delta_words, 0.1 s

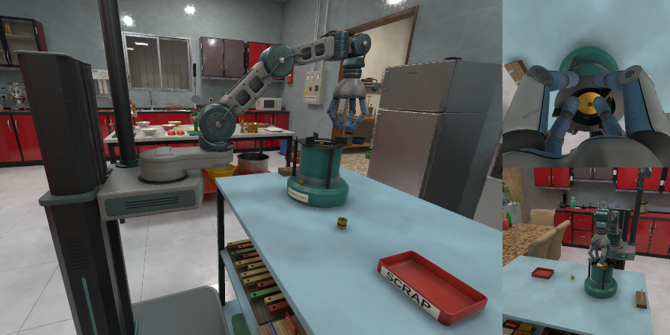R 347 96 878, 0 100 0, -63 0 -77, 38, tips 0 -29 158, 29 0 157, 0 29 157, -28 0 157. Base. Camera 374, 1 29 96, 100 -2 0

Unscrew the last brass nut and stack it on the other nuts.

R left 6 down 2 away 29 cw 10 open 1t500500500i500500500m500500500r500500500 B500500500
